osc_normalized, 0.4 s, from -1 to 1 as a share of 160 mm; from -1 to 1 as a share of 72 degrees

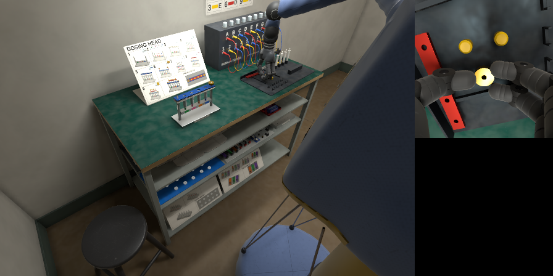R 711 -530 822, -1 0 -100, -93 38 1, 16, tips 0 -21 158, 15 17 161, -15 17 160. Base. Camera 25 554 1474, 54 -49 -68, -67 -74 -1

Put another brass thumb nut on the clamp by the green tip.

[0.002, 0.331, 0.236, 0.002, -0.001, 0.151, 0.99, 0.000, 0.000, 0.000, 0.000, -0.006, 0.000, 0.000, 0.000, 0.000, 0.000, 0.000, 0.000]
